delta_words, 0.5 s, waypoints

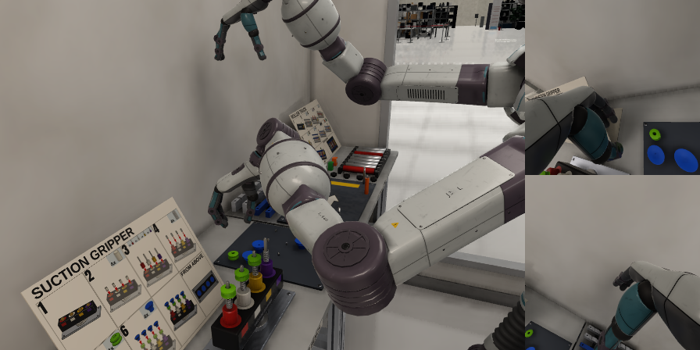R -71 88 1226, 0 100 0, -91 0 42, 119, tips 21 -14 152, 30 130 154, 6 130 155. L -92 494 961, -1 100 -1, 99 1 12, 42, tips 22 -27 153, 33 -89 155, 9 -89 155. Base. Camera 670, -1 36 93, 100 4 0

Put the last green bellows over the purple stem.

R right 1 down 1 near 1 L left 22 down 41 away 71 ccw 13 tipright 1 close 1t499500500m500499500 B500500500
